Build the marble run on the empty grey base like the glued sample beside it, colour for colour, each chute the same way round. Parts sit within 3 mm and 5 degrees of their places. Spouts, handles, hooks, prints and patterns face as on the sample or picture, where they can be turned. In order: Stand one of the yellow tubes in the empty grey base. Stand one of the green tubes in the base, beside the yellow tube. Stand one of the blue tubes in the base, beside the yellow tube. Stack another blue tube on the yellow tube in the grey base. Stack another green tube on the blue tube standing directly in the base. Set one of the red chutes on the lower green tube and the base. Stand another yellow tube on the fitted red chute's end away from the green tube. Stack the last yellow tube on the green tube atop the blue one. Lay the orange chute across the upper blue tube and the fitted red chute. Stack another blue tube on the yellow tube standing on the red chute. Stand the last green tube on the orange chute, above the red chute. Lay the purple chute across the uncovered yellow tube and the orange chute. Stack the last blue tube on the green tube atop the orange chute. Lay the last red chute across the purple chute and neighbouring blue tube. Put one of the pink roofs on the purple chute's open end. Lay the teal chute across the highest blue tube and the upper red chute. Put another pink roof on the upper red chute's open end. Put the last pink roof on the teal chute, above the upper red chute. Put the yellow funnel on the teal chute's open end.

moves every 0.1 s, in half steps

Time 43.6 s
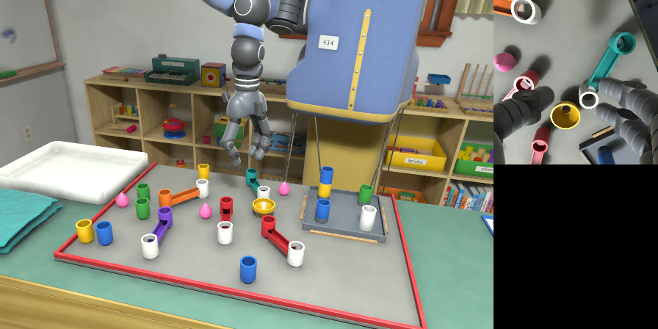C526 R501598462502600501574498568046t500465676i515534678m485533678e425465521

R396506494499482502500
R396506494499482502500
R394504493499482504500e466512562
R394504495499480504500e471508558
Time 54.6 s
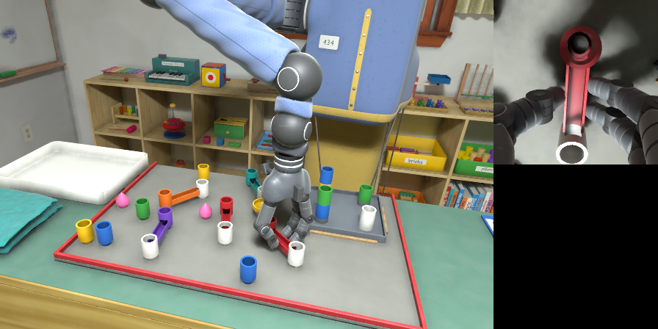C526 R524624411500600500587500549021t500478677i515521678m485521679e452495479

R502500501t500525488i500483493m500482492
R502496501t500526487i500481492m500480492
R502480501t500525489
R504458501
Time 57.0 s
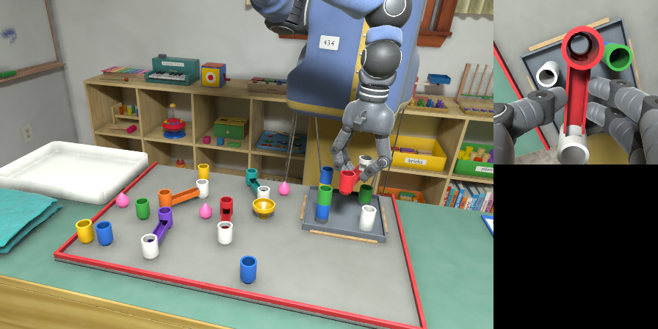C526 R571595439498600501417497556018t500480676i515521677m485520678e484459472

R560514536500442500500
R558528535500452500500
R540538525500472500500
R519538511
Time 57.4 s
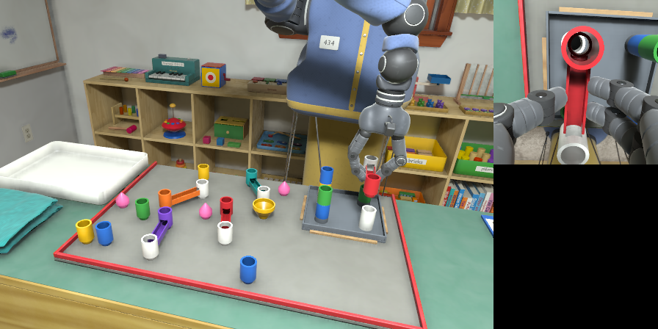C526 R582600445497600501403497525018t500480676i515521677m485520678e494459467

R505524504
hold
hold
hold
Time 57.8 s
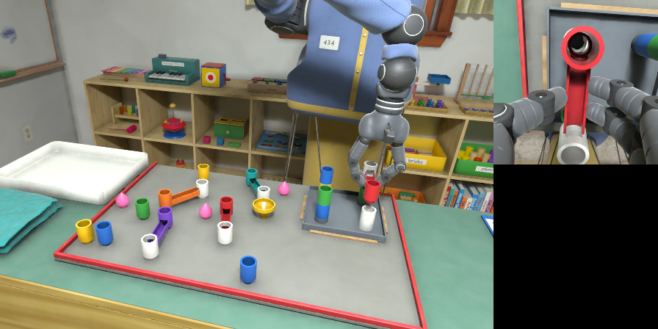C526 R582604446497600501403497524018t500480676i515521677m485520678e495462466

R504504499
R505512498500498500500
R505516498
R503516499
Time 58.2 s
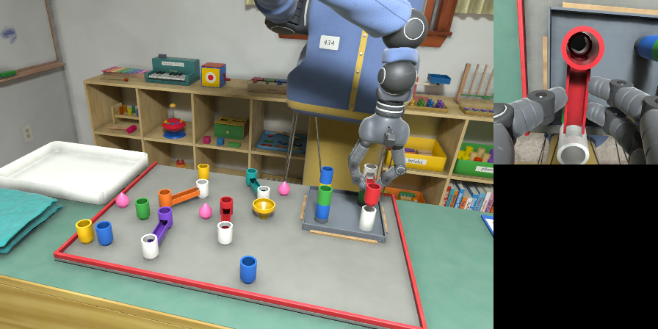C526 R583606445497600501403497524018t500480676i515521677m485520678e495464465

R504514501
R503514503
R501516503
R502520501
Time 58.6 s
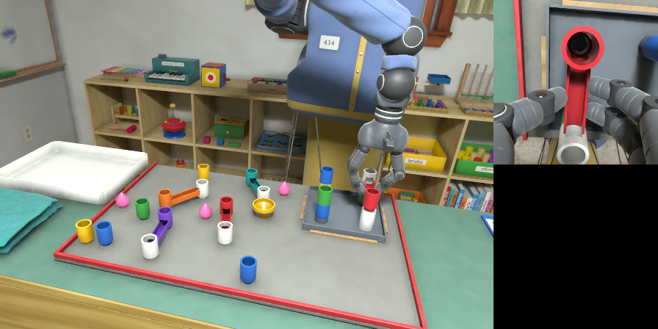C526 R583610445497600501403497524018t500480676i515521677m485520678e496466464

R502522501
R502522501
R503516503
hold
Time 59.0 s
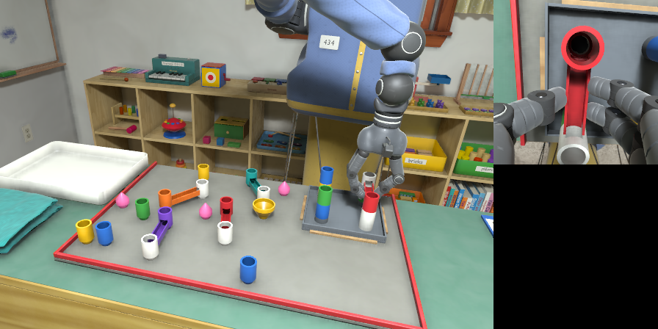C526 R583612445497600500403497524018t500480676i515521677m485520677e496468463

hold
R501506503t500512495i500490497m500490497e498502499
R501498503t500499500i500499500m500499500e499496502
R501498503t500499500i500501500m500501500
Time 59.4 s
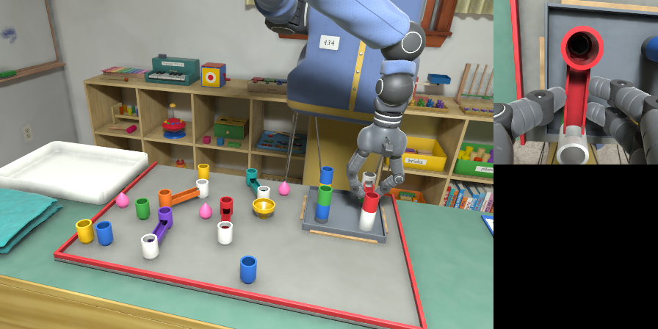C526 R583612445497600501403497524020t500479676i515521677m485521678e496467463

Rt500498500i500503500m500503500
R504498501t500497500i500504500m500504500
Rt500491500i500508500m500508500
Rt500494500i500503500m500503500
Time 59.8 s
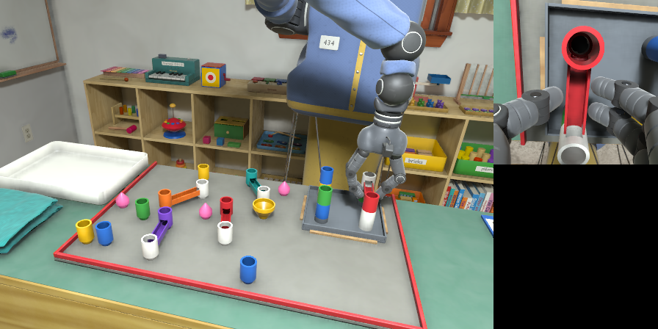C526 R583612445497600501403497524028t500475676i515526677m485525678e496467463

R501486503t500491500i500508500m500508500
R501470503
R492448506t500495501i500505501
R475432512
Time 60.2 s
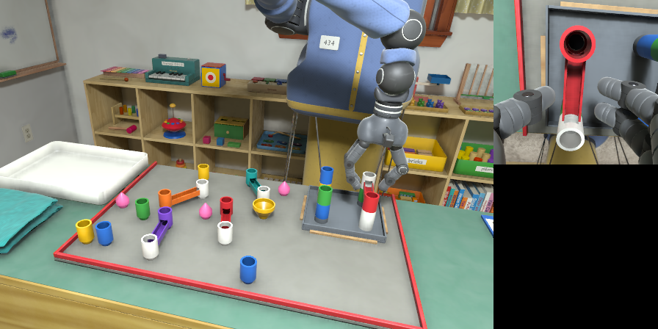C526 R581604446497600500403497524045t500466676i515533678m485533678e494463465

R448438522502506501500
R419462533502514501500e415470549
R404486539501522498500e404490551
R399500541501526498500e401502552
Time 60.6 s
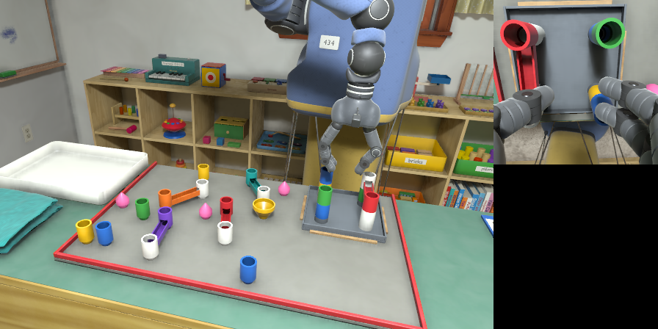C526 R564597453498600501406498535046t500465677i515533678m485533678e478456476

R401506542500526500500
R401506540500526500500
R403506540502528501500
R401506540502528501500e411510566
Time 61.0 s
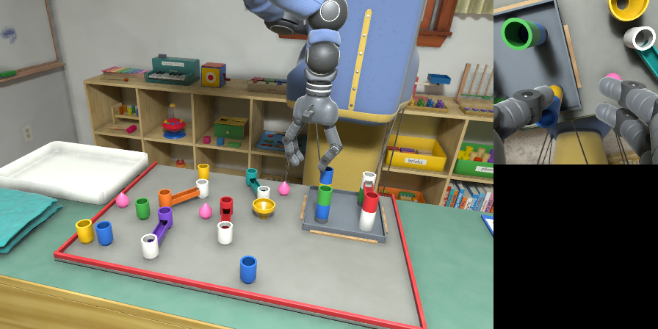C526 R543599462499600501415499553046t500465677i515533678m485533678e457459488

R401508542499526502500e414508572
R403506540499526502500e414512578
R403508542500526500500e415514585
R401506542500526500500e415516591
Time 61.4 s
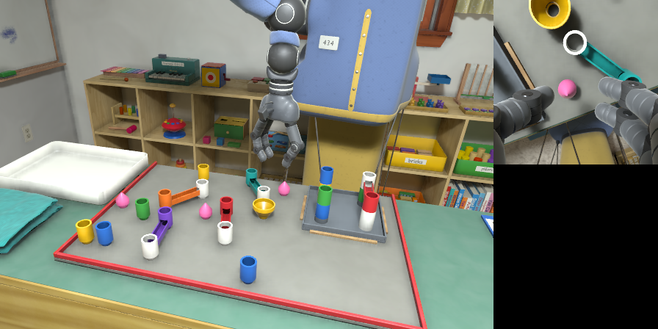C526 R521601470500600501427500568046t500465677i515533678m485533678e439460505

R401504540499528502500e418520594
R401506540501528503500e424522596
R403506540501526503500e427522601
R401506540499526502500e430522609
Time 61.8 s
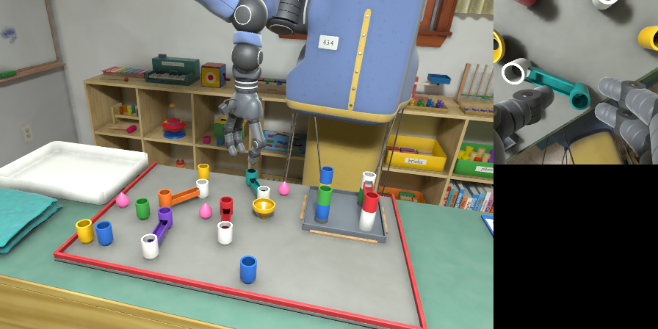C526 R500603479500600501442500581046t500465677i515533678m485533678e422464526

R401508542499526502500e435526613
R403508542499526502500e441530615
R406512539499522502500e449532609
R411520537499516502500e459536598
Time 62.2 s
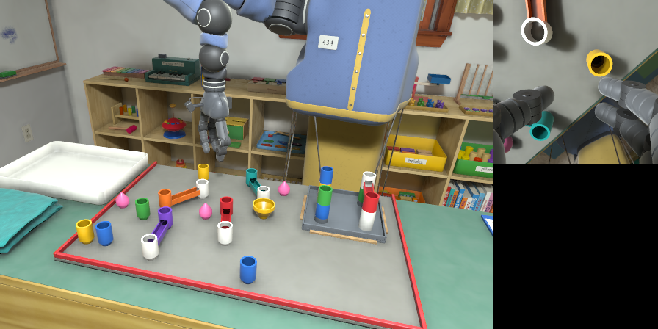C526 R479606488501600500456501590046t500465677i515533678m485533678e410470551

R436528526501510503500e466546568
R468532514e470560538
R490524505e480552514
R499510502e488526509
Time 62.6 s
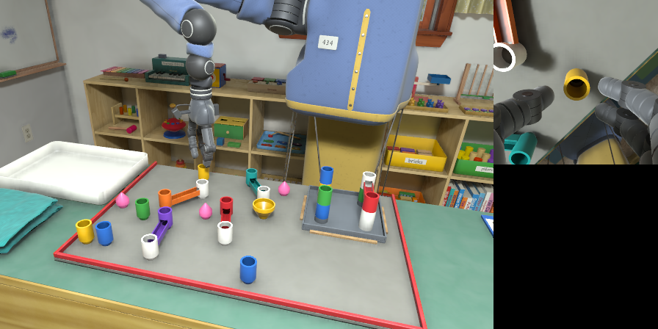C526 R472612490500600500459500591046t500465677i515533678m485533678e404480560

Re496506505
hold
R502498501500500500500t500502500i500499500
R502508501t500506500i500494500m500496501e494520506
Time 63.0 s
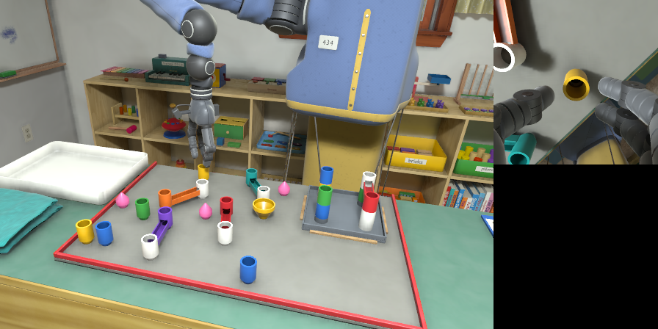C526 R472612491500600500459500591045t500466677i515533678m485533678e404481560

R504522501e488544504
R504532501t500506500i500494500m500495500e487552502
R504538501t500506500i500494500m500494500
R504532501t500506500i500494500m500494500
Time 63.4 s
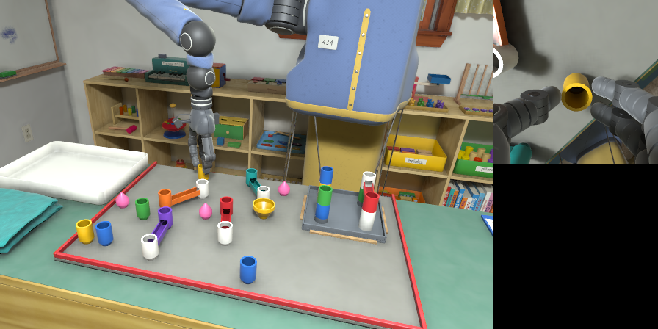C526 R472620491500600501459500591030t500474677i515526678m485527678e403489559

R504520499t500506500i500494500m500495500
R504508501t500506500i500494500m500494500
Rt500502499i500499499m500499499
Rt500511496i500492497m500491497
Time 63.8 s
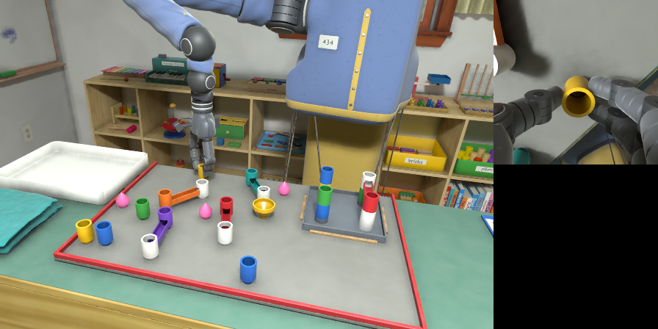C526 R472621491500600500459500591025t500476677i515523678m485524678e402491558

R502500501t500521491i500485494m500485494
Rt500526488i500479492m500480492
R504488499m500480493
R504470499
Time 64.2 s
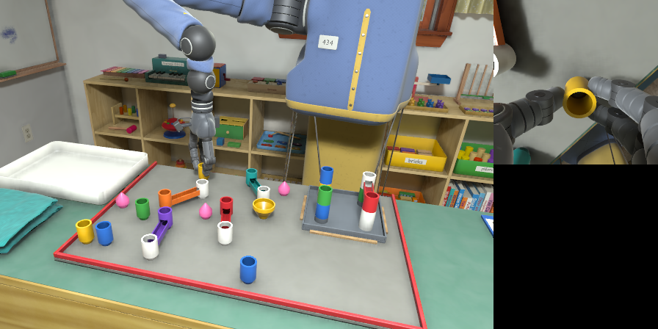C526 R472621491500600500459500591022t500479676i515522678m485523678e402490558

R523454489
R552448473e520462454
R577452461e532458420
R590460453e540464404
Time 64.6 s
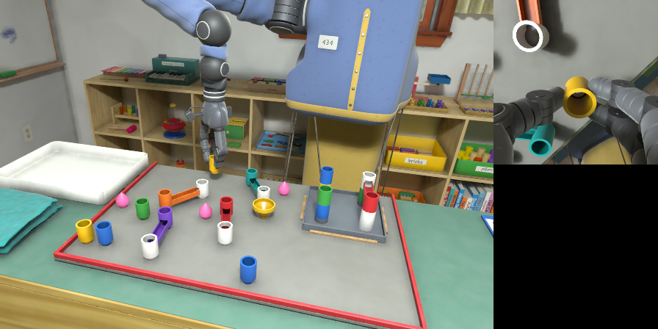C526 R483611484500600500459500591022t500479676i515522678m485523678e407483549

R596468451e546472399
R596472451e549474401
R596472451e555476403
R596470449e558478406
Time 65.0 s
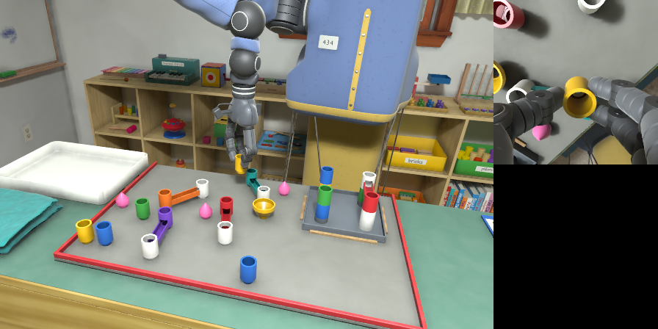C526 R503605474499600500459499591022t500479676i515522678m485523678e418476526

R598472449e563480410
R598472449500500500500e564480414
R596470451e566480421
R596470451e569484424
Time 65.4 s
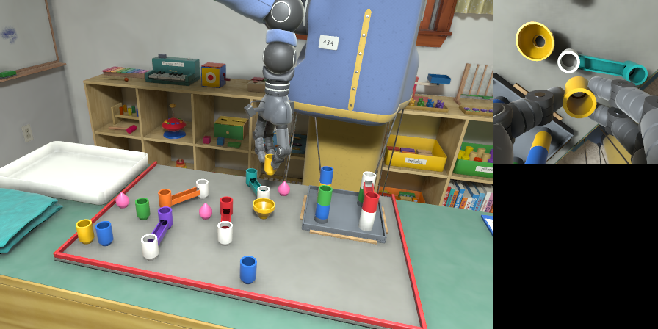C526 R523599462499600501459499591022t500479676i515522678m485523678e434470505

R596472451501500498500e569484431
R596474451
R596472451500500500500
R596472451
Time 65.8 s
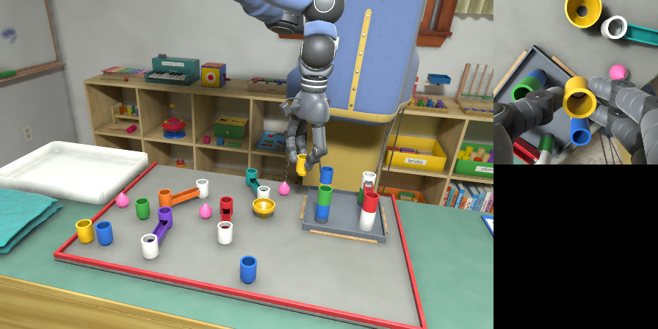C526 R543594452499600502459498591022t500479676i515522678m485523678e450466490

R596472451500500500500e579488443
R596472451e582486448
R596472451e583488451
R598472449e582494452
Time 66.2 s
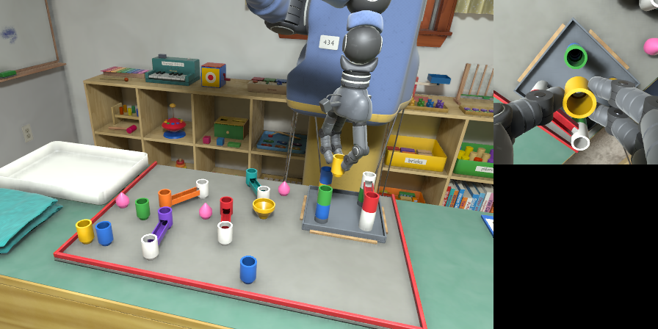C526 R562588441498600502459497591022t500479676i515522678m485523678e469463478

R596480451e581498456
R590490455500500500500
R567506466
R538524482
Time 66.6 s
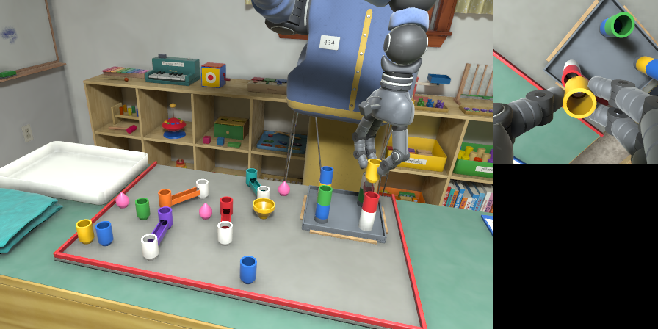C526 R579588432498600503459497591022t500479676i515522678m485523678e486463469

R513526494
hold
hold
R503498503
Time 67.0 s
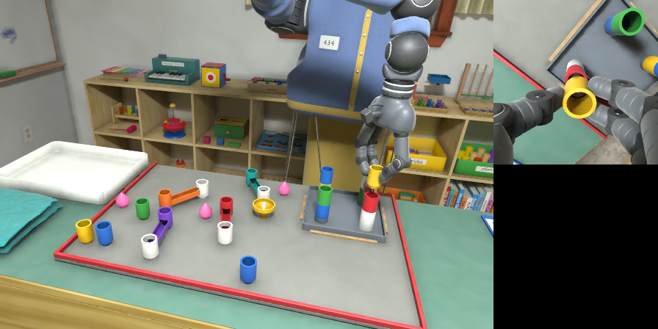C526 R579590431499600502459497591022t500479676i515522678m485523678e487466467

hold
hold
R503504499
R503512499
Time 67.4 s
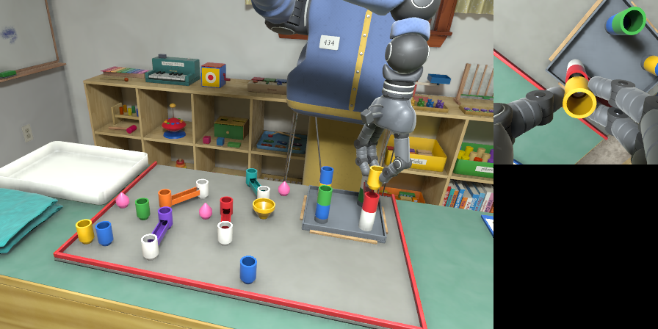C526 R579591431499600502459498591022t500479676i515522678m485523678e487466467

R504516499
R504518501
R504516501
R502514501
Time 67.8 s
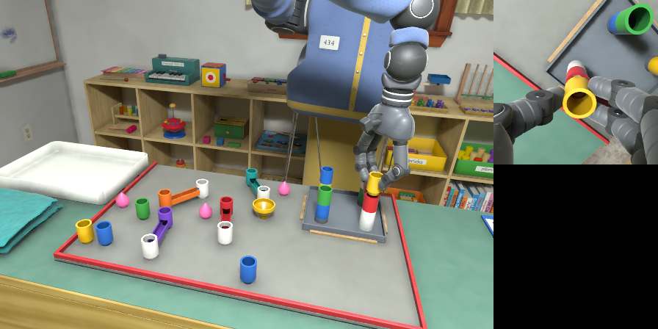C526 R580595431499600502459497591022t500479676i515522678m485523678e488469466

R502514501
R504518501
R504520501
R503520503
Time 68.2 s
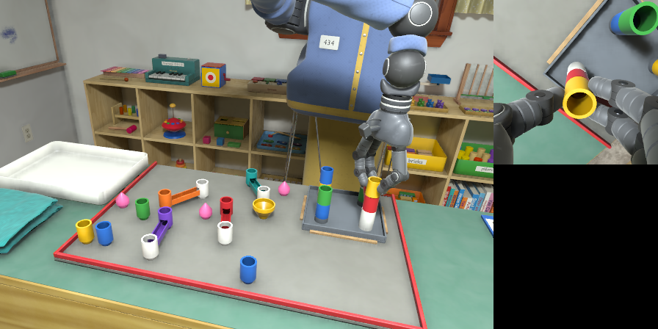C526 R579599431498600502459498591022t500479676i515522678m485523678e488471465

R503516503
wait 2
R504504501t500512496i500489497m500489497
R503498503t500500501i500499500m500499500
R503498503t500499500i500501500m500501500
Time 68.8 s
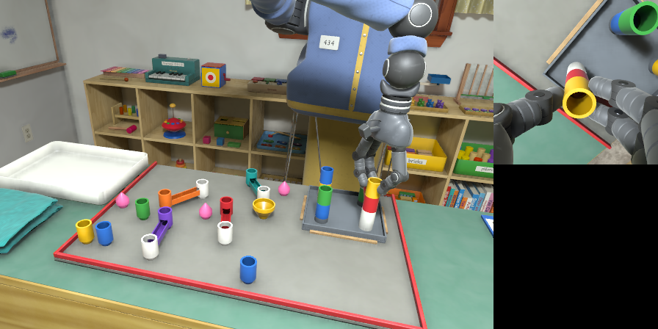C526 R579598431498600502459497591024t500477677i515523678m485524678e488471465

Rt500498500i500503500m500503500
Rt500497499i500504500m500504500
R504498501t500491500i500508500m500508500
Rt500488500i500509500m500508500
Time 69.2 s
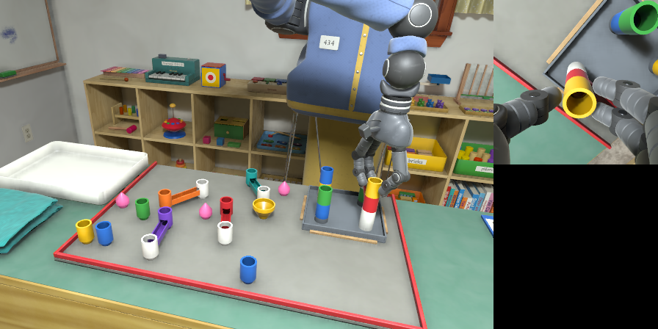C526 R580599431499600502459498591036t500471676i515529678m485530678e488472465

R502486501t500492500i500506500m500505500
R502470501t500496500e499478508
R484458499
R455458497
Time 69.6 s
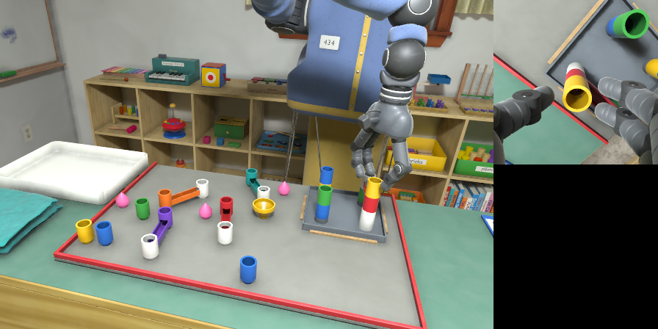C526 R577592431498600502459498591045t500465676i515533678m485533678e487467467

R422472492500504500500
R401492491500508500500
R393506490500512500500
R394510488500514500500e424508541
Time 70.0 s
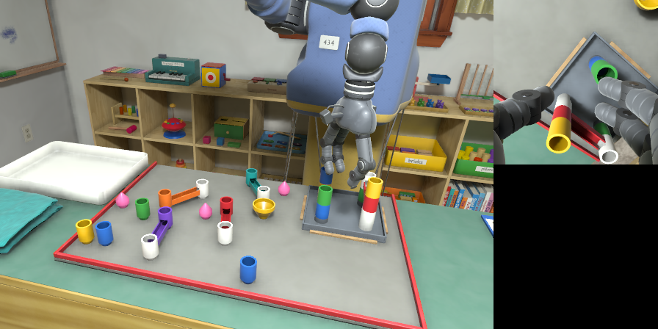C526 R556591429499600502465498594045t500465676i515533678m485533678e471466475

R396508489499514502500
R396508489499514502500
R395508491499514502500
R393508490500514500500
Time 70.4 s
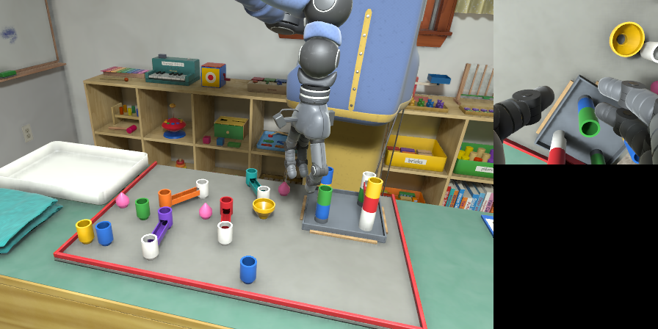C526 R533594427499600502475498597045t500465676i515533678m485533678e456468485

R394508488500516500500e439510547
R394510488499516502500
R396508489499514502500
R395508491499514502500
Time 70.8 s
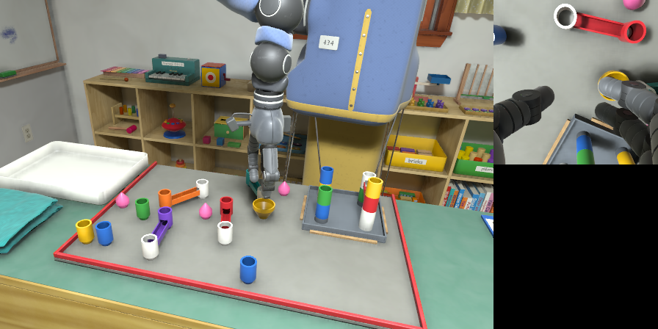C526 R510596424500600502486498599045t500465676i515533678m485533678e443470495

R393508490497514501500
R395508491497514501500e455512544
R396508489499514502500e460510541
R396506489499514502500e467514535
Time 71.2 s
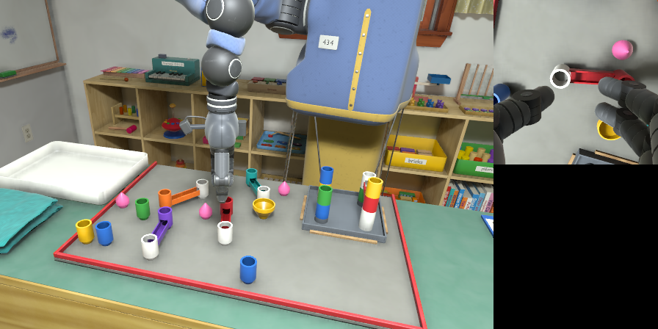C526 R487598422500600501496499600045t500465676i515533678m485533678e433472505

R396508489499516502500e467518535
R393508490499516502500e470516532
R393508490499514502500e470518532
R396506489497514501500e474520527
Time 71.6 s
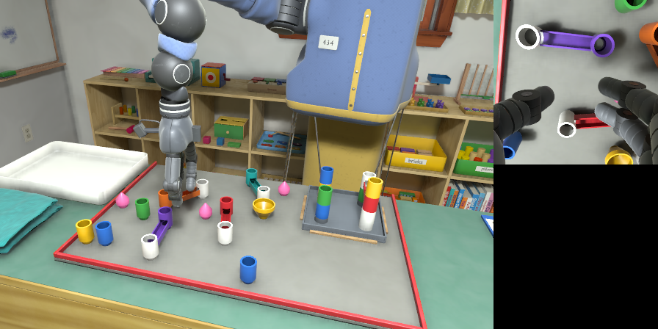C526 R464600420500600501507499600045t500465676i515533678m485533678e426475512

R395508491499514502500e477520524
R395508491499514502500e483516517
R396506489499514502500
R396506489497516501500
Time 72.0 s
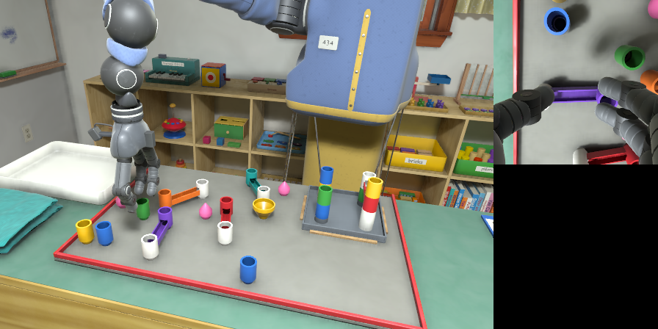C526 R441603418501600501518499598045t500465676i515533678m485533678e422478517

R396506489497514501500
R393508490499514502500
R400512490499510502500
R408520491499506502500e500524489
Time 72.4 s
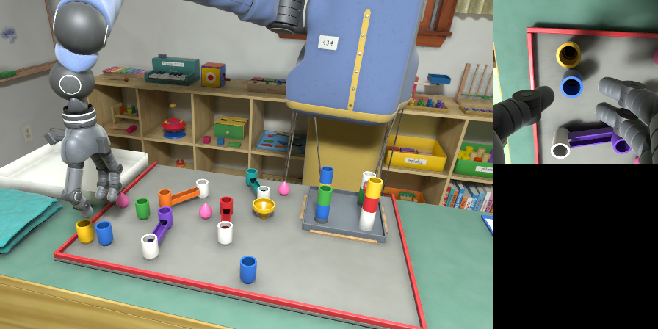C526 R419606416501600501526499597045t500465676i515533678m485533678e420483519

R434528494499504504500e502520488
R467532497e500528487
R492526499e500526489
R502512501e499516496
